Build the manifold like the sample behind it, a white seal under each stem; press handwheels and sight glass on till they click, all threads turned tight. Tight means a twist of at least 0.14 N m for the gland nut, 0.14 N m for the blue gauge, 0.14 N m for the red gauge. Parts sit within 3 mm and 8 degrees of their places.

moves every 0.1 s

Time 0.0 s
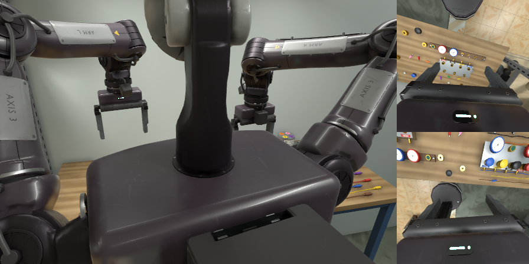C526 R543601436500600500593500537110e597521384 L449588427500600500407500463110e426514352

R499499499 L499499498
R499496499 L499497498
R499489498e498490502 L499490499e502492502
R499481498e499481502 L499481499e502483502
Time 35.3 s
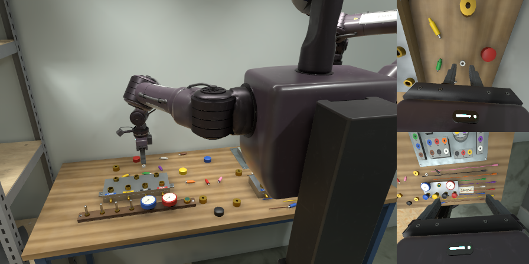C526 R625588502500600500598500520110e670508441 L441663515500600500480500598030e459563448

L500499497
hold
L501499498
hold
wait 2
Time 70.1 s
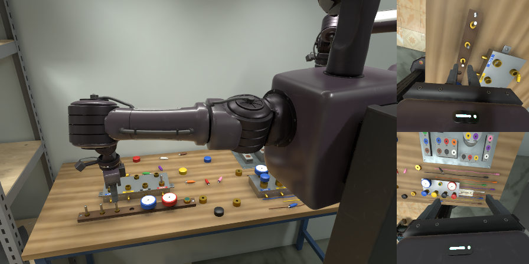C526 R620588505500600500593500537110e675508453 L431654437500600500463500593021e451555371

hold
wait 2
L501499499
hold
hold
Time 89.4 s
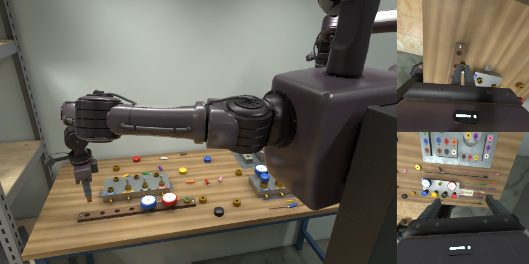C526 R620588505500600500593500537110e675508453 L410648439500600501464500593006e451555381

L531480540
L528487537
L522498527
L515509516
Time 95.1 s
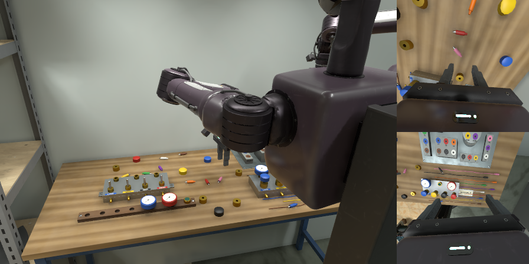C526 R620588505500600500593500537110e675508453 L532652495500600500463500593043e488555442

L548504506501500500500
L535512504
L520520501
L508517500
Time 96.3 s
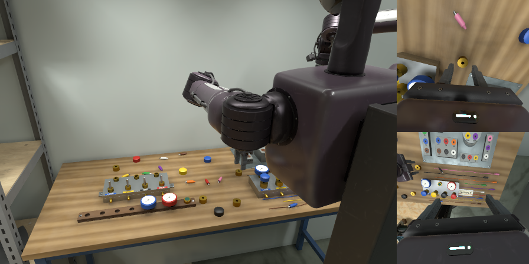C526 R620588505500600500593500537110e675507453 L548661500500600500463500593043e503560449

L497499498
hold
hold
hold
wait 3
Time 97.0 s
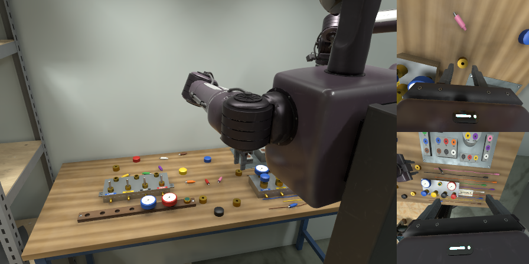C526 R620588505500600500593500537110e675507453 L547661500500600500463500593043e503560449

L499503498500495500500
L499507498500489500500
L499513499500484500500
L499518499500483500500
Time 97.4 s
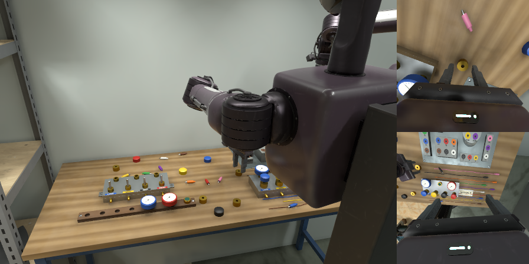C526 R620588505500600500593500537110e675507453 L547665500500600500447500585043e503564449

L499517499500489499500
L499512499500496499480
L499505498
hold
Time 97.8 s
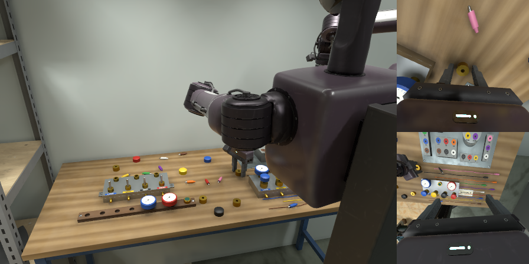C526 R620588505500600500593500537110e675507453 L547670500500600500441500581041e504568449

hold
hold
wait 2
L499500499501500500494
hold
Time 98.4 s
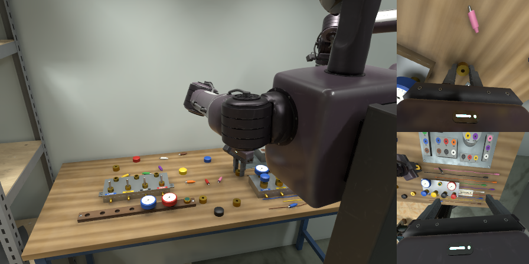C526 R620588505500600500593500537110e675507453 L547670500500600500441500581028e504568449

hold
hold
hold
L499492499
L499483499
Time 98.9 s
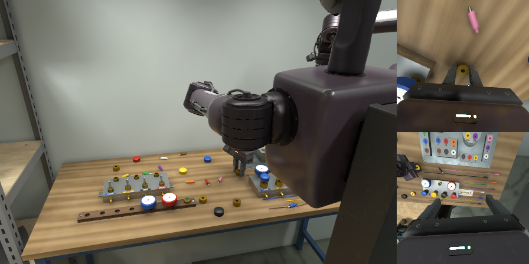C526 R620588506500600500593500537110e675507453 L547669500500600501442500581028e503567449

L499469499
L498458498e494473501
Re498501502 L491453497500496500500e491464499
L479457495499490500500e482463495
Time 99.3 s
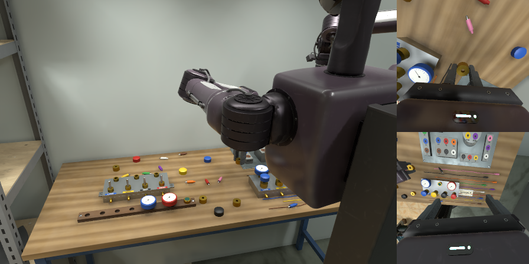C526 R620588505500600500593500537110e675508453 L546653499500600501440499580028e499556448

L462470493499483500500e469471490
L448483490499476500500e458488486
L441491489500472500500e454496482
L439494489500472500500e457491478
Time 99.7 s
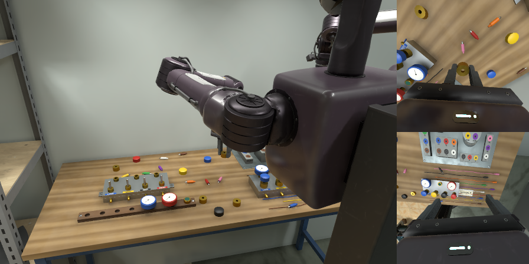C526 R620588505500600500593500537110e675508453 L526643492500600501416500555028e482548438

L439494489500472500500e460490475
L441493489500472500500e462495473
L441493489500472500500e465500472
L439494489500471500500e467502470
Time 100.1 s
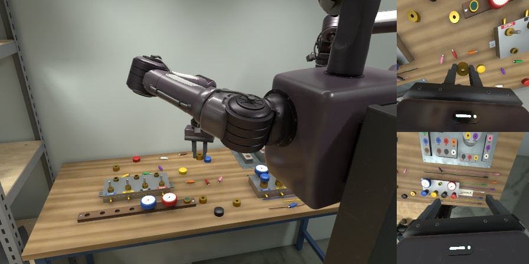C526 R620588505500600500593500537110e675508453 L501641483500600501401500514028e467545422

L439495489500471500500e471503470
L440494489500472500500e475502470
L446494490500475500500
L453496491499478500500
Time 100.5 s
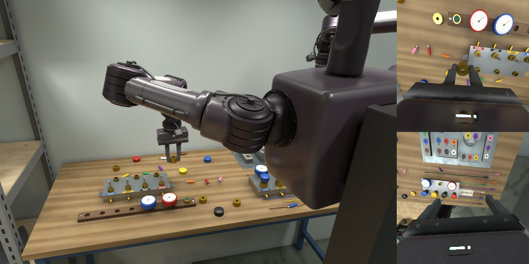C526 R620588505500600500593500537110e675508453 L476639474500600501404501472028e457546406

L466505494500483501500
L478514496500489501500
L489515497
L497512499500499500500
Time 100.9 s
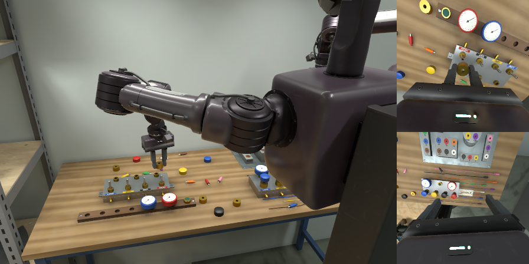C526 R620588505500600500593500537110e675508453 L465643471500600500411500455028e455549401

L501506499
hold
hold
hold
hold
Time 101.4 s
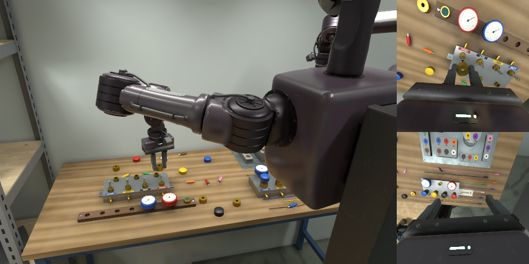C526 R620588505500600500593500537110e675508453 L465645471500600500411500455028e455550402

hold
L502499499
hold
L502499499
hold
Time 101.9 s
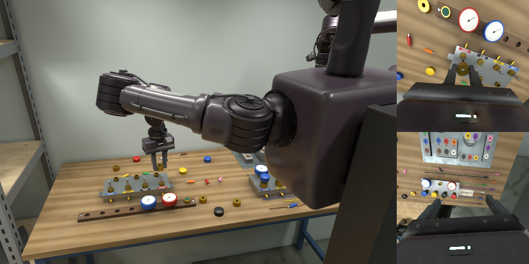C526 R620588505500600500593500537110e675508453 L466645471500600500411500455028e455550402

hold
L500499499
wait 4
L501504496
L501510493
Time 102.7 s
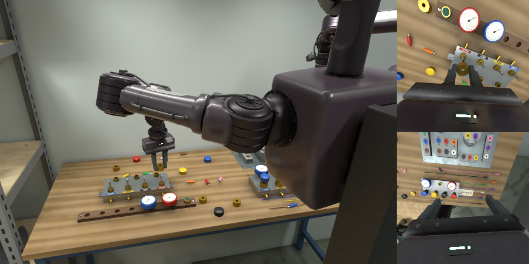C526 R620588505500600500593500537110e675508453 L466646470500600500411500455028e455550402

L501514493
L501515495
L501513497
L500509499e502501504
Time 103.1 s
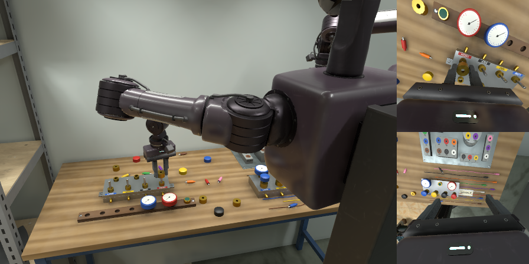C526 R620588505500600500593500537110e675508453 L467652469500600500411500455028e455553402

L500505499
hold
hold
hold
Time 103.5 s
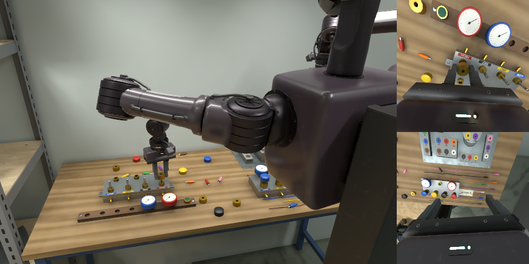C526 R620588505500600500593500537110e675508453 L467654469500600500411500455028e455553402

L501505499
L501510498
L500511498
L500509500
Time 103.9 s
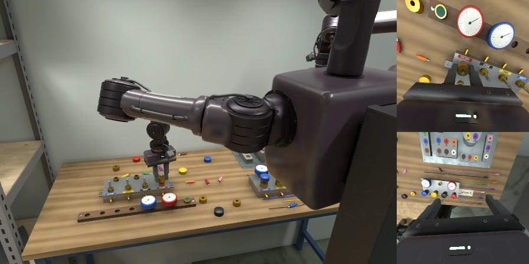C526 R620588505500600500593500537110e675508453 L467657469500600500411500455028e455554403

L500507499
L500505499
L501503499
hold
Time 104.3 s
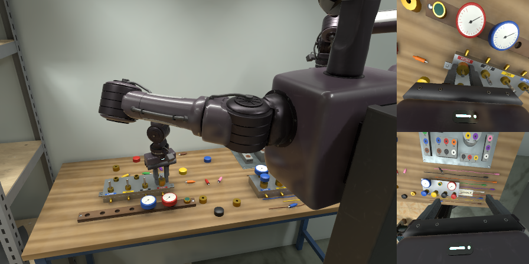C526 R620588505500600500593500537110e675508453 L467660469500600500411500455028e456556404

hold
hold
L500501499501524500500
L500501499501549500500e503491504
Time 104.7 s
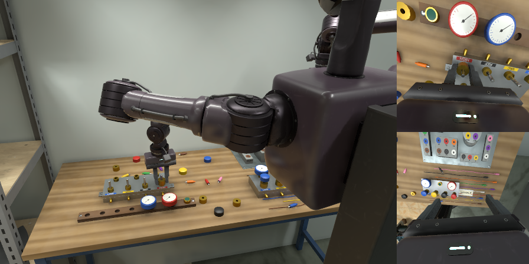C526 R620588505500600500593500537110e675508453 L467660469500600500402500478028e456555404

L500501499500558500500
L500501499500559501500e503497505
L500501499501558501500
L500500499500558500500e501502502
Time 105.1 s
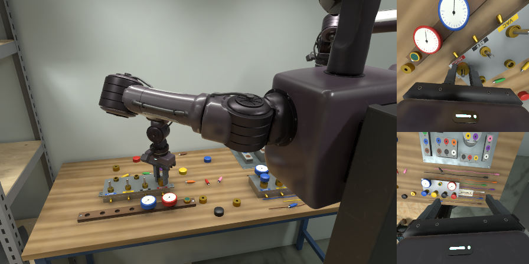C526 R620588505500600500593500537110e675508453 L467660469500600500422500562028e456552405

L500500499500558500500
L500500499501558500500e501501501
L500500499501558501500
L500500500501558500500e501503502
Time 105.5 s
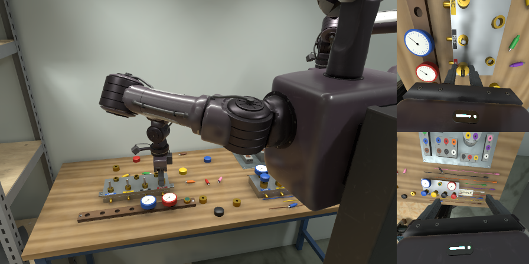C526 R620588505500600500593500537110e675509453 L467660469500600500499500600028e456552405

L500500500500558500500
L500500500501558500500e501502502
L500500500501558500500
L500500499501558500500e500502500
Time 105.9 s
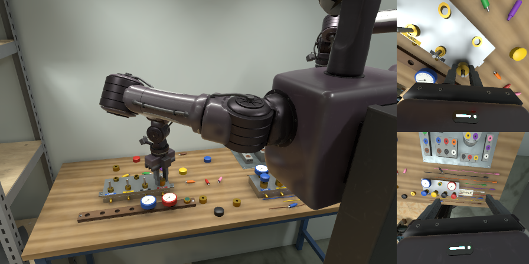C526 R620588505500600500593500537110e675508453 L467660469500600500577500564028e456552405

L500500499501558500500
L500500499500558500500e500503501
L500500499500558500500
L500500499501558500500e502501503
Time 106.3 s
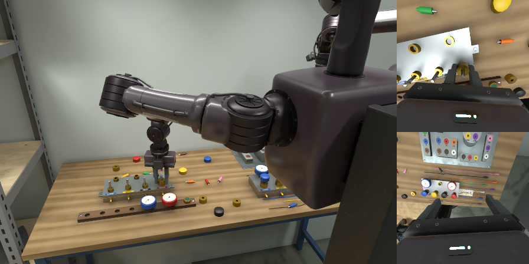C526 R620588505500600500593500537110e675508453 L467660469500600500598500481028e456552405

L500500499500558500500
L500500499500558500500e502503503
L500500499501558500500
L500500499500553500500
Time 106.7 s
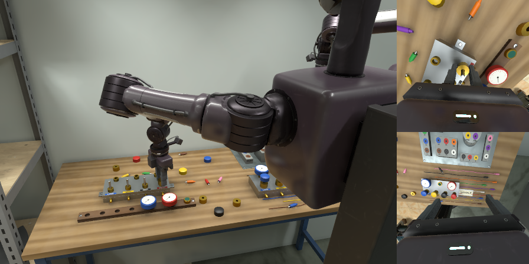C526 R620588505500600500593500537110e675508453 L467660469500600500549500413028e456552405

L500500499500533500500
L500500499501512500500
hold
hold
L500500499500500500510
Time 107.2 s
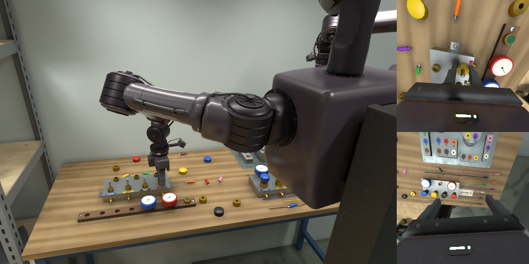C526 R620588505500600500593500537110e675508453 L467660469500600500530500405028e457551406

hold
hold
hold
L500499500500496500500
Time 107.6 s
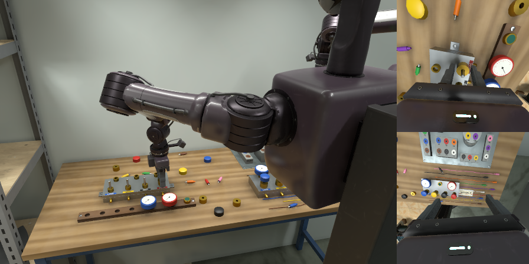C526 R620588505500600500593500537110e675508453 L467660469500600500531500405038e457551406

L500499499500476500500
L500499499500455500500
L500499499500446500500
L500499499500444500500
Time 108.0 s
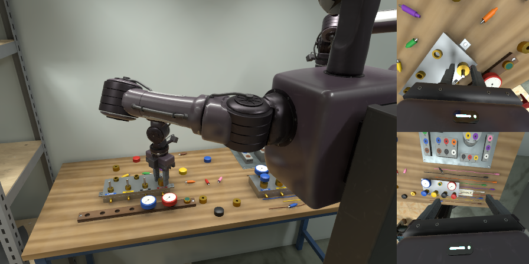C526 R620588505500600500593500537110e675508453 L467660469500600500583500445038e456554404

L500500499500444500500e499508499
L501500498500444500500
L501499499500444500500
L500499499500444500500
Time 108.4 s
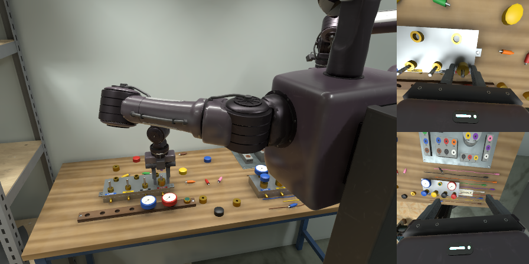C526 R620588505500600500593500537110e675508453 L467660469500600500596500527038e455558403

L500499499500444500500e500507499
L500499499500444500500
L500499499500444500500
L500500499500444500500
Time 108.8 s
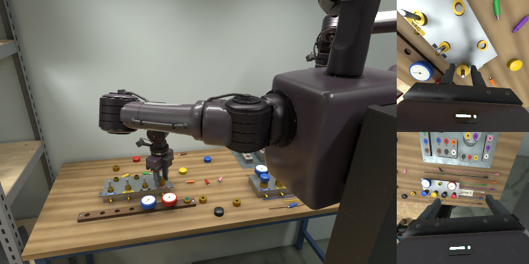C526 R620588505500600500593500537110e675508453 L467660469500600500543500590038e455562401

L500500499500444500500e501506501
L501499499500444500500
L501499499500444500500
L501500498500444500500
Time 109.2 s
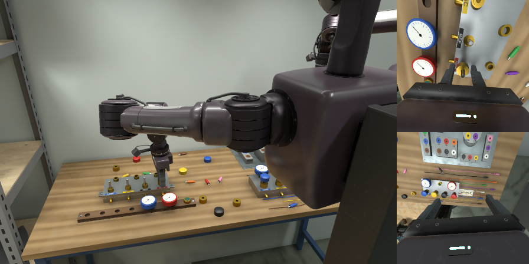C526 R620588505500600500593500537110e675508453 L467660469500600500459500591038e455565400

L500499499500445500500e501504501
L500499500500445500500
L501499499500444500500
L501500499500444499500
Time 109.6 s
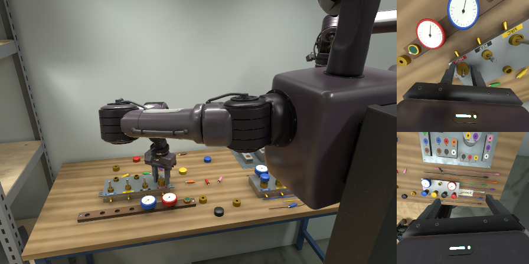C526 R620588505500600500593500537110e675508453 L467660469500600500404500529038e455567400

L500500499500444499500
L500499499500448500485e502504503
L500499499500468500500
L501499499500489500500
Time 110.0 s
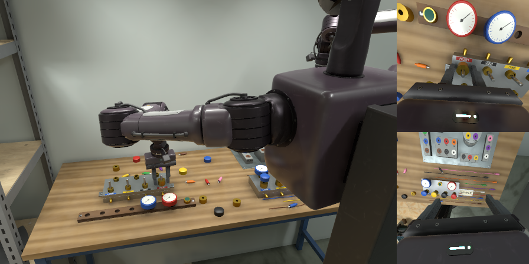C526 R620588505500600500593500537110e675508453 L467660469500600500405500470032e455569399

hold
hold
hold
L500499499500504500494
L500499499500524500500
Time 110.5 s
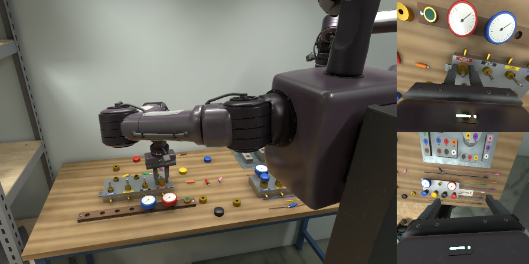C526 R620588505500600500593500537110e675508453 L467660469500600500404500471028e455569399

L500499499500545500500
L500499499500554500500
L500499499500556500500e501493503
L500499499500556500500
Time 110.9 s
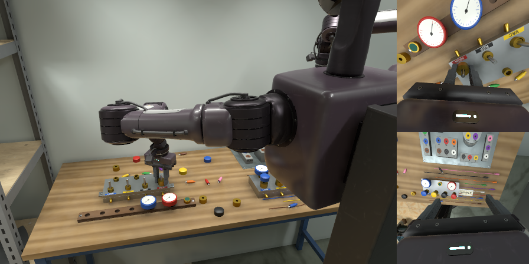C526 R620588505500600500593500537110e675508453 L467660469500600500411500545028e455567400

L500499499500556501500
L500499499501556500500e501492504
L500499499501556500500
L500499499501556501500
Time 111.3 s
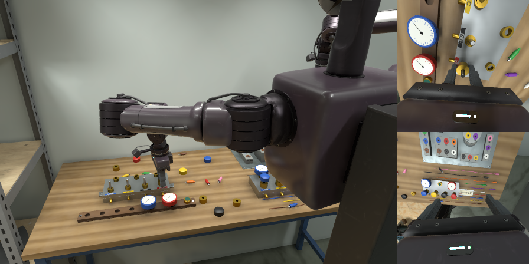C526 R620588505500600500593500537110e675508453 L467660469500600500476500597028e455564401

L500499499501556501500
L500499499501556500500
L500499499500556500500e503491506
L500499500501556500500
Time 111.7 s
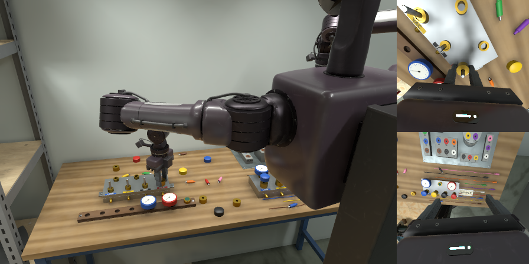C526 R620588505500600500593500537110e675508453 L467660469500600500558500582028e455561402

L500499500501556500500
L500499500500556500500
L500499500500556500500
L500499500501556500500e502491504
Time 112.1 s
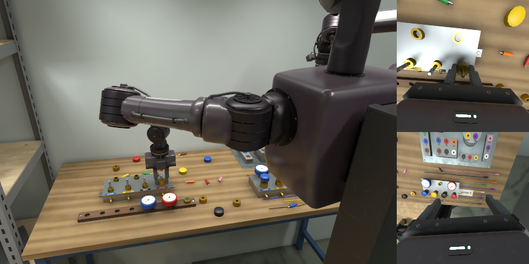C526 R620588505500600500593500537110e675507454 L467660469500600500599500510028e455558403

L500499500501556500500
L500499500500556500500
L500499500500556500500
L500499500501556500500e504488505
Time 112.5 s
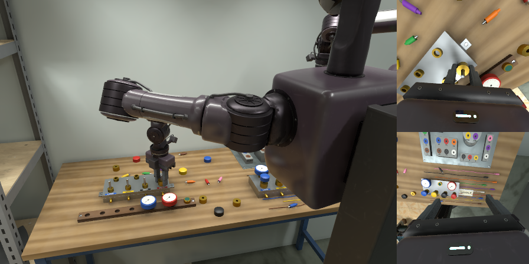C526 R620588505500600500593500537110e675508453 L467660469500600500573500432028e456554405

L500499499501553500500
L500499499500533500500
hold
hold
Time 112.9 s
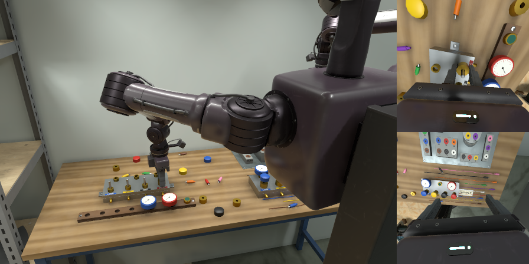C526 R620588505500600500593500537110e675508453 L467661469500600500531500405028e457551406

hold
L501499499500500500510
hold
hold
hold
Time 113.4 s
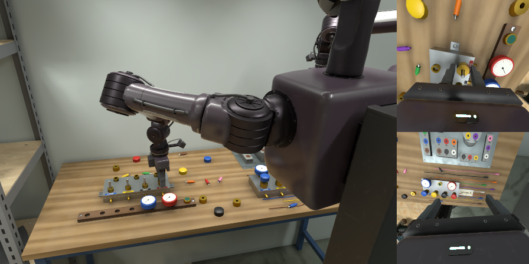C526 R620588505500600500593500537110e675508453 L467660469500600500531500405038e457551406

L500499499
hold
L500500499501487500500
L500500499500465500500
L500499498500449500500
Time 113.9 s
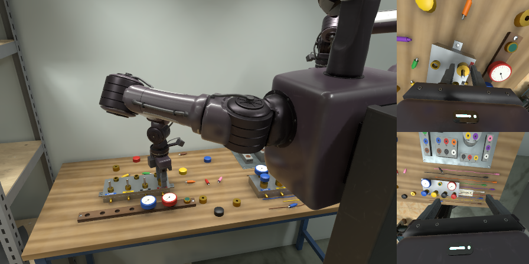C526 R620588505500600500593500537110e675508453 L467661469500600500553500415038e456553405

L500499499500444500500
L500500499500444500500
L500500499500444500500e499507500
L500499499500444500500
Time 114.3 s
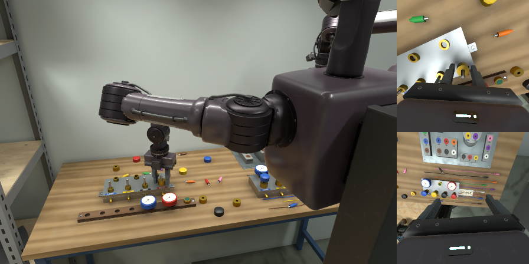C526 R620588505500600500593500537110e675508453 L467661469500600500599500485038e455557404

L500499499500445500500
L500500498500444500500
L500499499500444500500
L501499499500444500500e501506502
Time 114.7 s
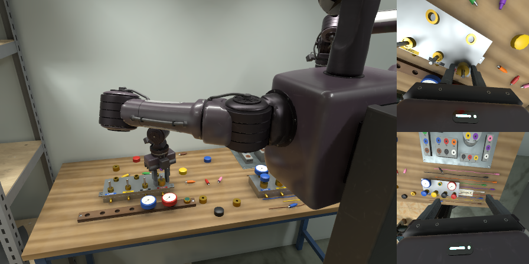C526 R620588505500600500593500537110e675508453 L467660469500600500576500565038e455561402

L501499499500444500500
L501499499500444500500
L500499499500444500500
L500500499500445500500
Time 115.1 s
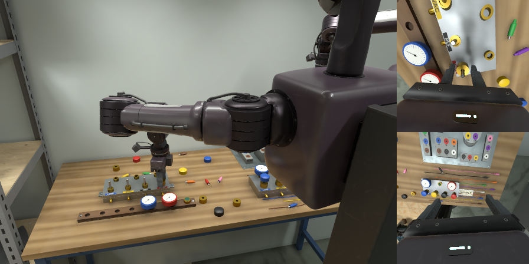C526 R620588505500600500593500537110e675508453 L467660469500600500501500600038e455564401

L500500499500444500500e501505501
L500499499500444500500
L500499499500444500500
L501500498500444500500
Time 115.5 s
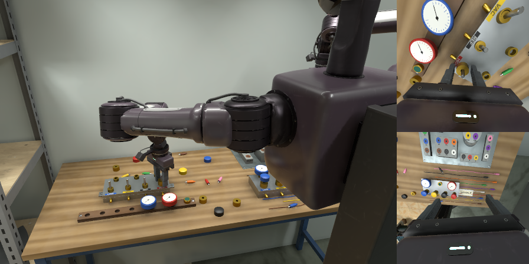C526 R620588505500600500593500537110e675508453 L467660469500600500425500566038e455567400

L501499499500444500500
L500499499500444500500e501504500
L500499499500444500500
L500500499500457500485
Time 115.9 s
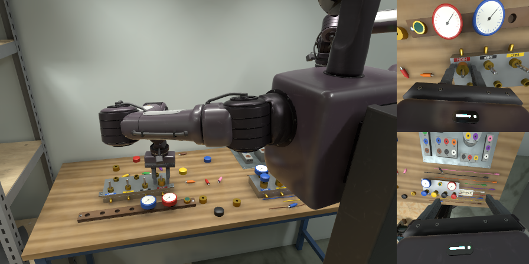C526 R620588505500600500593500537110e675508453 L467660469500600500401500487038e455569399

L501500499500480500500
L501499499
hold
hold
hold
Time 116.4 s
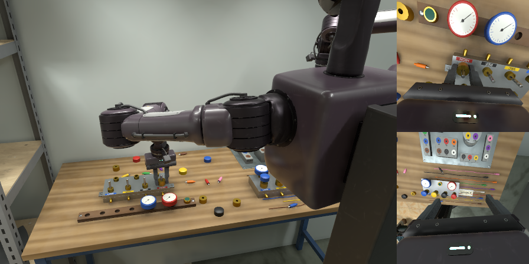C526 R620588505500600500593500537110e675508453 L467661469500600500405500469028e455570399

L500499499501513500494
L500499499500536500500
L500499499500551500500e501493504
L500499499500555500500
